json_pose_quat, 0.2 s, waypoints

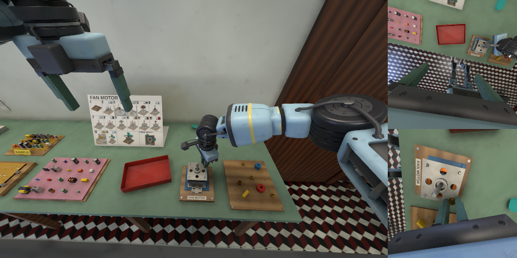R 474 -35 109, 0 0 -100, 90 43 0, 15. L 377 212 463, 0 0 -100, 0 -100 0, 110. Base. Head 2 42. Camera 144 3 609, 74 3 -67, 3 -100 0
{"right": {"position": [0.474, -0.035, 0.109], "rotation": [0.000, -0.534, -0.846, 0.000], "gripper": 0.015}, "left": {"position": [0.377, 0.212, 0.463], "rotation": [0.001, 1.000, 0.001, -0.001], "gripper": 0.110}, "base": [0.000, 0.000, 0.000], "head": [0.034, 0.734]}

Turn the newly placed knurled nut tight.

{"right": {"rotation": [0.000, -0.559, -0.829, 0.000], "gripper": 0.009}}
